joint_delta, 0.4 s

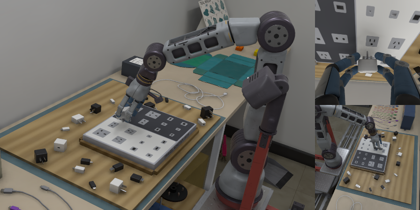R joints -19 -4 122 -7 42 -74, 748 124 109, 34 3 -94, -13 99 -2, 33, tips 19 -24 146, 18 25 146, -18 28 147, -18 -28 146. Torso joints 243. Base. Camera 108 1214 789, 39 -81 -45, -87 -48 11

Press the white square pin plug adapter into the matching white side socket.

R362523550150357985502t500499500i500501500m500498500r500502500 B500500500
